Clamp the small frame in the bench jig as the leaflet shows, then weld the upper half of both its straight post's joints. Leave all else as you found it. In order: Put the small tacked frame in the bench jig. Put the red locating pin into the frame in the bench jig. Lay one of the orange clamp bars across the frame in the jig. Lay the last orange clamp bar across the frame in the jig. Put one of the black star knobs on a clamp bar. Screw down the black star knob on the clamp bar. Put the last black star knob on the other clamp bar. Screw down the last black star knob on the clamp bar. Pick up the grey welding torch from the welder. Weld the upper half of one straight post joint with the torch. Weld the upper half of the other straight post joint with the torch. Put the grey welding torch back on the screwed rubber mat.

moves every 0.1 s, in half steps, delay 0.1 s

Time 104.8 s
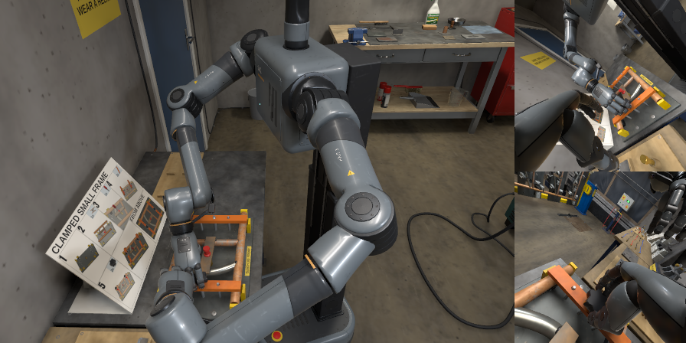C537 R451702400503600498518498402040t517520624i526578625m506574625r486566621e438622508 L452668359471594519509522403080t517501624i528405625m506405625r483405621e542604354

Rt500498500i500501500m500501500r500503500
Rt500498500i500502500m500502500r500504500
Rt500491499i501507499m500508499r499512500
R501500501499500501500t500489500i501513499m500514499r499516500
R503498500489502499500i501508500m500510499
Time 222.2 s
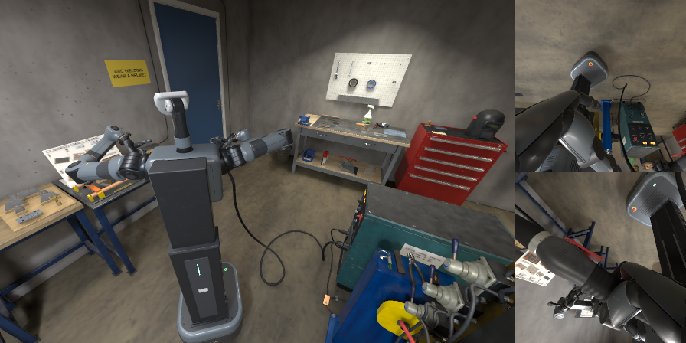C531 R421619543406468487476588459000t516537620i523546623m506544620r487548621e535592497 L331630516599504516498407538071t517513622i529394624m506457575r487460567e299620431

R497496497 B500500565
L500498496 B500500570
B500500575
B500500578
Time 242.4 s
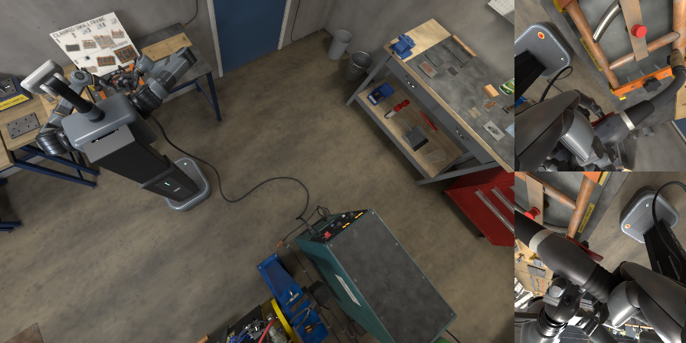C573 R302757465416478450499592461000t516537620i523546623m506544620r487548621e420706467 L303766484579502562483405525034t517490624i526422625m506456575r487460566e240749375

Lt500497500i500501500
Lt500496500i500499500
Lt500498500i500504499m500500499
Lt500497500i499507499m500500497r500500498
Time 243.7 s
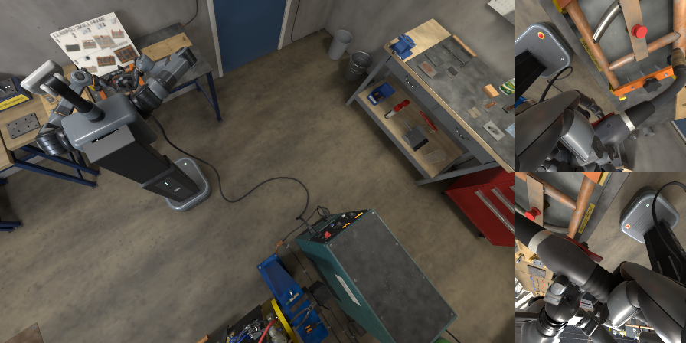C573 R302757465416478450499592462000t516537620i523546623m506544620r487548621e419707468 L302766485579502562483405525031t517488624i526425625m506456568r487459561e241749375

R494508497 L494510499
R494508497 L494508497
R496504498 L496506498
R496502498 L498504498
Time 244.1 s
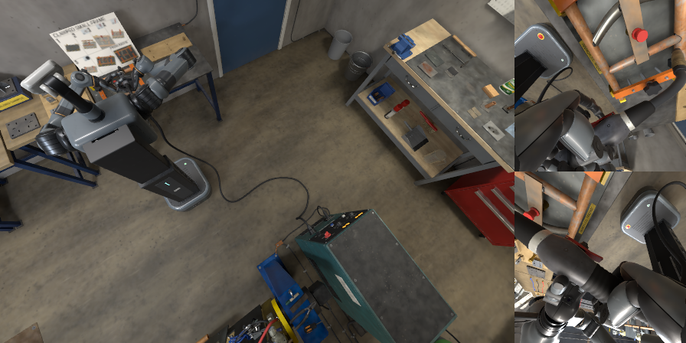C573 R301760465416478450499592461000t516537620i523546623m506544620r487548621e418709468 L301769484579502562483405525031t517488624i526425625m506456568r487459561e241750375

hold
hold
L500498498
hold
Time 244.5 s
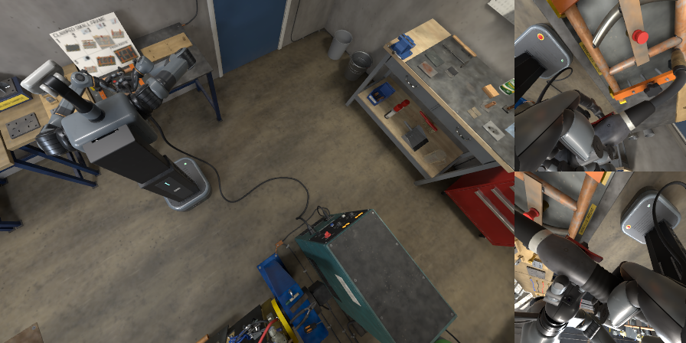C573 R300760465416478450499592462000t516537620i523546623m506544620r487548621e418709469 L301769485579502562483405525031t517488624i526425625m506456568r487459561e241750375

hold
hold
hold
L500498498t499497499
R498496496 L498498496
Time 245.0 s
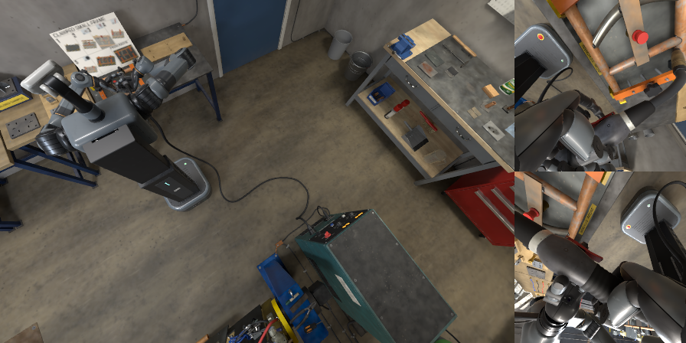C573 R300760465416478450499592462000t516537620i523546623m506544620r487548621e418709469 L301769485579502562483405525031t517488624i526425625m506456568r487459561e241750375

R496498496 L496500496
R494498497 L494500497
R494498497 L494500497
hold
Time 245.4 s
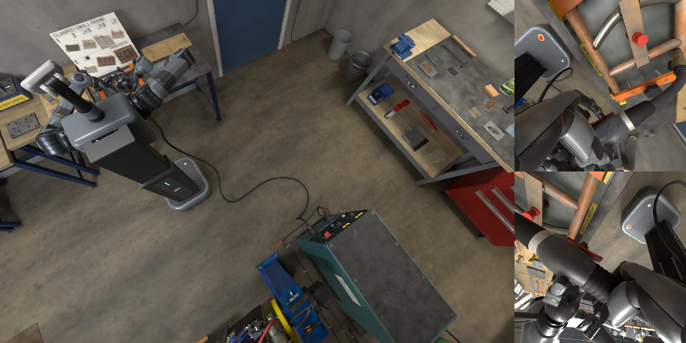C573 R299761464416478450499592462000t516537620i523546623m506544620r487548621e417710469 L299769484579502562483405525031t516488623i526425625m506456568r487459561e240750374

L500498496
R500496498
hold
hold
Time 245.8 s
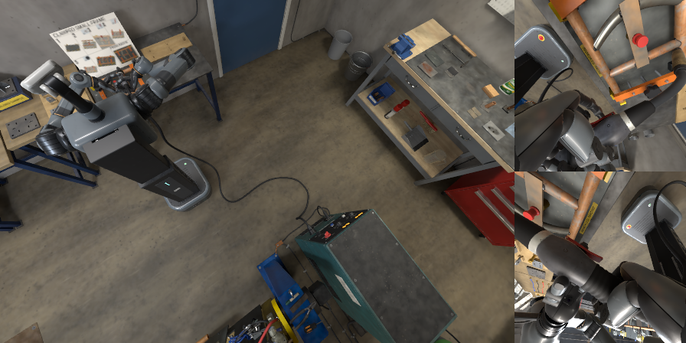C573 R299761464416478450499592462000t516537620i523546623m506544620r487548621e417710469 L299769484579502562483405525031t516488623i526425625m506456568r487459561e240750374

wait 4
R502498498 L502500498
hold
hold
hold
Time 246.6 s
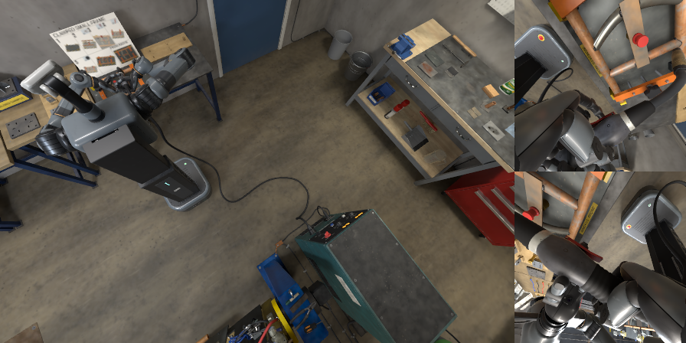C573 R299761464416478450499592462000t516537620i523546623m506544620r487548621e417710469 L299770484579502562483405525031t517488623i526425625m506456568r487459561e240750374

Lt501497500
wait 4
Lt500495500i499507499
Lt500491500i499510498m500500498r500499498
Lt501491500i499511498m500500497
Lt501489499i499511498m500500497r500499497
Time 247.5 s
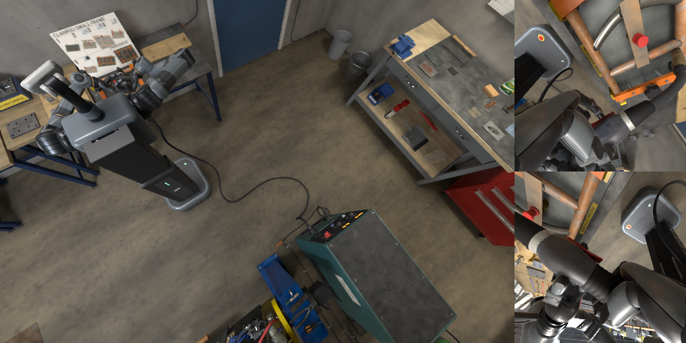C573 R299761464416478450499592462000t516537620i523546623m506544620r487548621e417710469 L299769484579502562483405525030t517487623i526426625m506456567r487458559e240750374

Li499511498m500499498
Lm500499498r500499498
hold
hold
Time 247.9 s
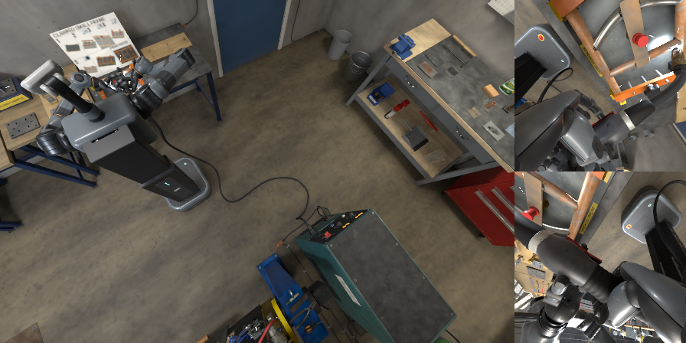C573 R299761464416478450499592461000t516537620i523546623m506544620r487548621e417710469 L299769484579502562483405525029t517486623i526427625m506455564r486457557e240750374

R502496500 L502498500
R502494500
hold
R500494498 L500496498
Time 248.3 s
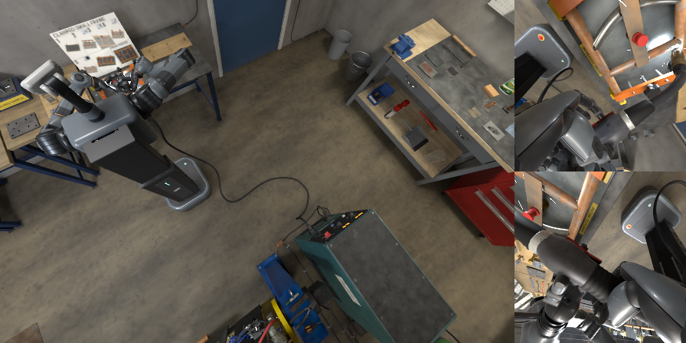C573 R299761464416478450499592461000t516537620i523546623m506544620r487548621e417710469 L300769484579502562483405525029t517487623i526427625m506455564r486457557e241750374

hold
R498494496 L498496496
R498494496
hold
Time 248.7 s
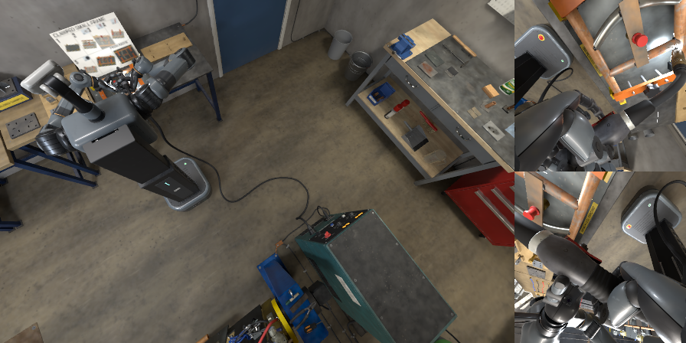C573 R299760464416478450499592461000t516537620i523546623m506544620r487548621e417710469 L299769484579502562483405525029t517486623i526427625m506455564r486457557e240750374

R500494498 L500498498
hold
R500494500 L500496500
R500494500
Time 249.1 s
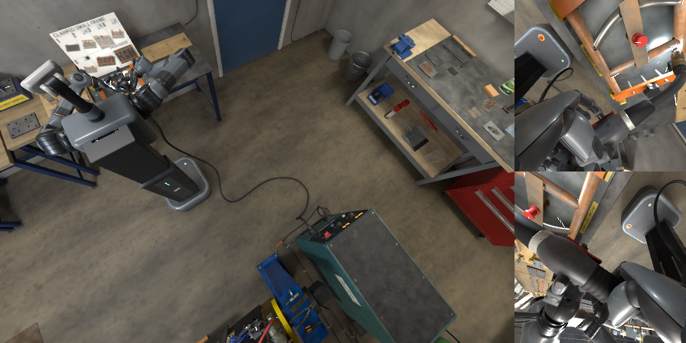C573 R299760464416478450499592461000t516537620i523546623m506544620r487548621e417709469 L299769484579502562483405525029t517486623i526427625m506455564r486457557e240750374

R500494498
L500498498
R498494496 L498496496
hold
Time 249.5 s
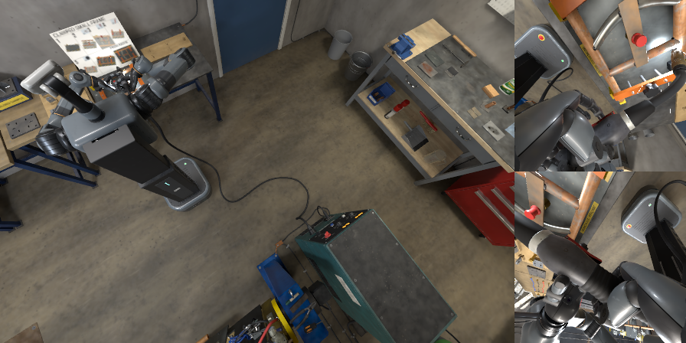C573 R299760464416478450499592461000t516537620i523546623m506544620r487548621e417709469 L299768484579502562483405525029t517486623i526427625m506455564r486457557e240750374

R498494498 L498498498
L498498498
R498494498
L500498498
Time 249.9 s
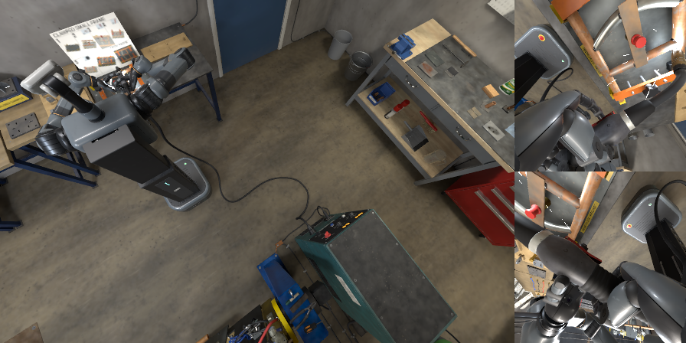C573 R298759464416478450499592461000t516537620i523546623m506544620r487548621e417709469 L298768484579502562483405525029t517487623i526427625m506455564r486457557e240750374

R500494498 L500496498
R500494498
R498494498 L498498498
L498498498
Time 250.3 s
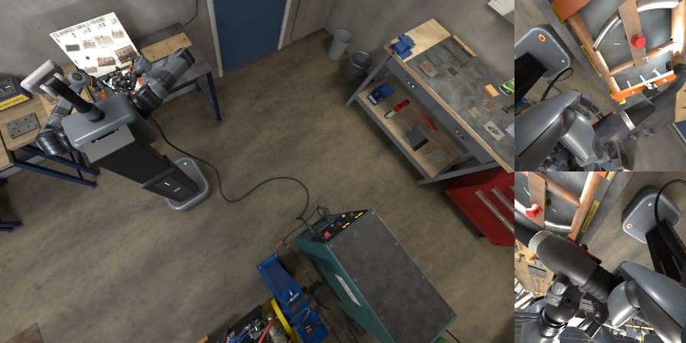C573 R298759464416478450499592461000t516537620i523546623m506544620r487548621e416709469 L298768484579502562483405525029t517487623i526427625m506455564r486457557e240749374

R498494498 L498498498
R498494498 L498498498
L498498498
R498494498 L498498498
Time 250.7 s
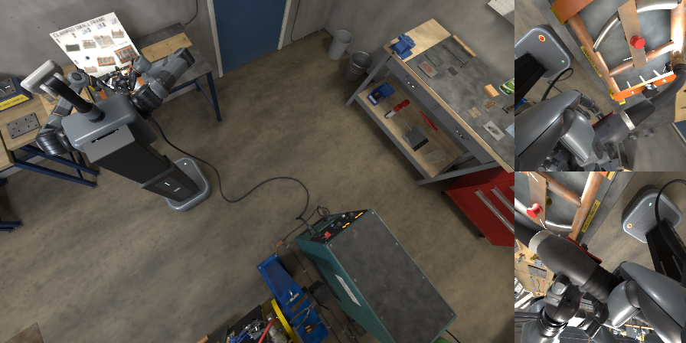C573 R297759464416478450499592461000t516537620i523546623m506544620r487548621e416709469 L298767484579502562483405525029t517487623i526427625m506455564r486457557e240749374

hold
R498496498 L498498498
R498496498
R498494496 L498496498
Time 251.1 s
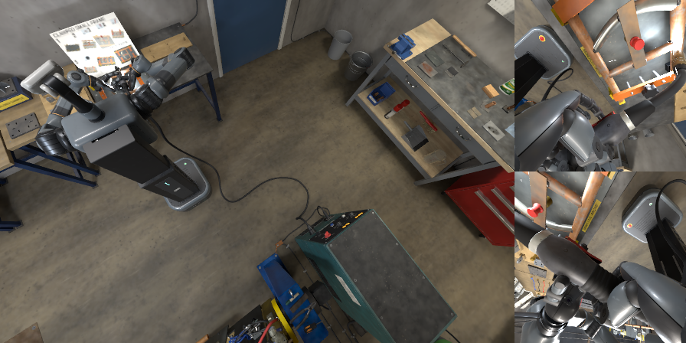C573 R297759464416478450498592461000t516537620i523546623m506544620r487548621e416710470 L297767484579502562483405525029t517487623i526427625m506455564r486457557e240749374

hold
R498496498 L498498498
R498496498
R498496496 L498498496
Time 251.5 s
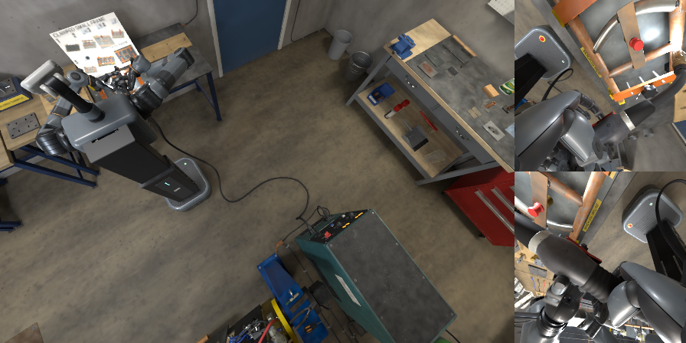C573 R296758464416478450498592461000t516537620i523546623m506544620r487548621e416710470 L297767484579502562483405525029t517487623i526427625m506455564r486457557e239749374

R498494496 L498498496
R498494496 L498498496
hold
hold
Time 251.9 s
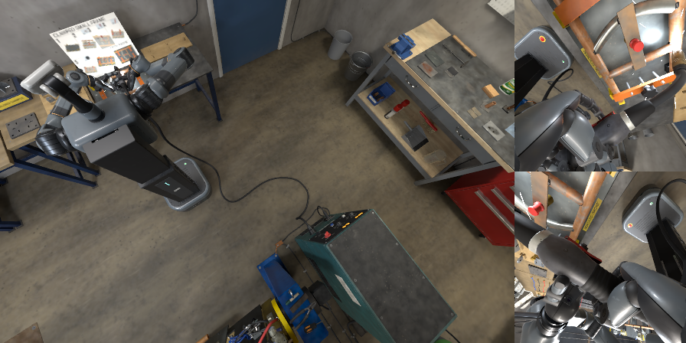C573 R296758464416478450498592461000t516537620i523546623m506544620r487548621e415710470 L296767484579502562483405525029t516487623i526427625m506455564r486457557e239749374

R500496498
hold
R498496496 L500498496
L498498496
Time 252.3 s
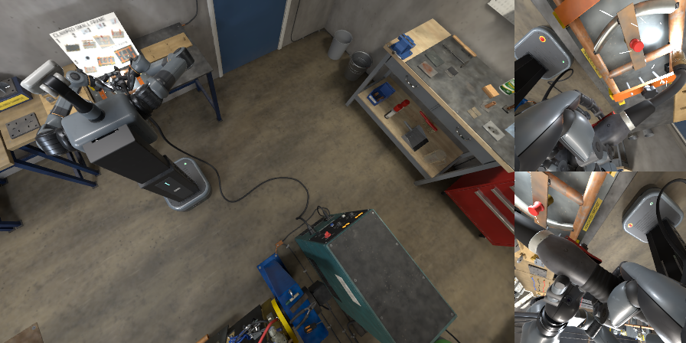C573 R296758464416478450498592461000t516537620i523546623m506544620r487548621e415710470 L296767484579502562483405525029t517487623i526427625m506455564r486457557e239749373

R498496496 L498498496
R498496496 L498500496
L500500496
R500496496 L500500496
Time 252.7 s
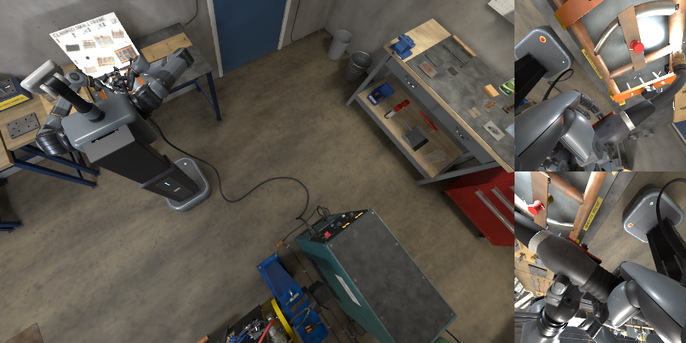C573 R295758464416478450499592461000t516537620i523546623m506544620r487548621e415710470 L296767483579502562483405525029t517487623i526427625m506455564r486457557e239749373

R500498496 L500500496
R500498496 L500500496
R500496496 L500500496
R500496496 L500498496
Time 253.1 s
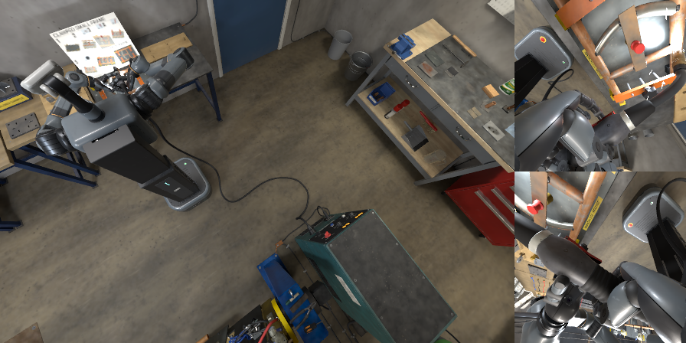C573 R295758463416478450498592461000t516537620i523546623m506544620r487548621e415710470 L295767483579502562483405525029t517487623i526427625m506455564r486457557e239749373

R500496496 L500500496
R500498496 L500500496
R498498496 L500500496
R498496496 L500500496
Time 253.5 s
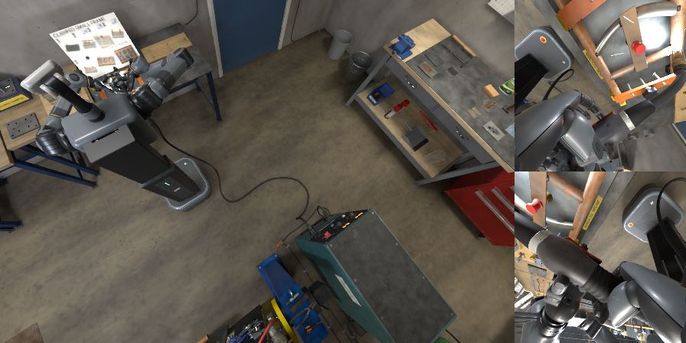C573 R295759463416478450498592461000t516537620i523546623m506544620r487548621e415710470 L295767483579502562483405525029t517487623i526427625m506455564r486457557e238749372

R500496496t505523491 L500500496
R500496496
R500498496 L500500496
Lt500490499
